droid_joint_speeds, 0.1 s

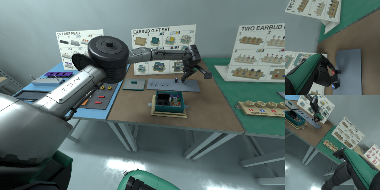R joints 92 135 -56 132 120 -68 -10, 302 -422 235, 0 0 -100, 98 21 0, 96, tips 15 -12 123, 21 106 124, 4 106 125, -13 107 122, -28 104 102. L joints 107 3 -112 54 74 -50 22, 711 -11 41, 16 33 -93, -83 55 6, 6, tips 15 -31 125, 16 -61 126, 6 -44 69, -10 -40 61, -22 -40 56. Torso joints 178. Base. Camera 172 32 421, 62 30 -72, 36 -93 -8

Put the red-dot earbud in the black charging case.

[-0.01, -0.01, 0.01, 0.00, 0.00, 0.00, 0.01, 0.00, 0.000, 0.000, 0.000, 0.000, 0.000, 0.000, 0.000, 0.000, 0.000, 0.000, 0.000, 0.000, 0.000, 0.000, 0.000, 0.12, 0.04, 0.10, 0.03, 0.08, -0.13, -0.11, 1.00, 0.000, 0.000, 0.000, 0.000, 0.000, 0.000, 0.000, 0.000, 0.000, 0.000, 0.000, 0.000, 0.000, 0.000, 0.000, -0.001, 0.000, 0.000, 0.00]
